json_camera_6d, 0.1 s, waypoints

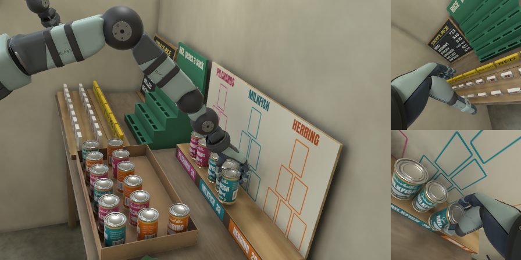R 95 131 1016, -11 90 42, 97 0 25, 46, tips 13 12 104, 18 69 105, 3 70 105, -11 65 102. L -473 -286 1350, -11 90 42, -61 27 -75, 81, tips 13 10 103, 18 -89 104, 3 -89 105, -11 -90 102. Base. Camera 669, 11 -90 -42
{"right": {"position": [0.095, 0.131, 1.016], "rotation": [-0.222, -0.429, 0.876, 0.969, 0.002, 0.247], "gripper": 0.046, "thumb": [0.013, 0.012, 0.104], "index": [0.018, 0.069, 0.105], "middle": [0.003, 0.070, 0.105], "ring": [-0.011, 0.065, 0.102]}, "left": {"position": [-0.473, -0.286, 1.350], "rotation": [0.787, 0.339, -0.516, -0.607, 0.271, -0.747], "gripper": 0.081, "thumb": [0.013, 0.010, 0.103], "index": [0.018, -0.089, 0.104], "middle": [0.003, -0.089, 0.105], "ring": [-0.011, -0.090, 0.102]}, "base": [0.000, 0.000, 0.000]}

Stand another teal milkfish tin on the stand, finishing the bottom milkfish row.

{"right": {"position": [0.096, 0.130, 1.017], "rotation": [-0.224, -0.429, 0.875, 0.969, -0.002, 0.247], "gripper": 0.031, "thumb": [0.014, 0.034, 0.099], "index": [0.018, 0.056, 0.104], "middle": [0.003, 0.062, 0.103], "ring": [-0.011, 0.064, 0.102]}, "left": {"position": [-0.474, -0.286, 1.350], "rotation": [0.787, 0.337, -0.516, -0.607, 0.272, -0.747], "gripper": 0.081, "thumb": [0.013, 0.010, 0.103], "index": [0.018, -0.089, 0.104], "middle": [0.003, -0.089, 0.105], "ring": [-0.011, -0.090, 0.102]}, "base": [0.000, 0.000, -0.001]}
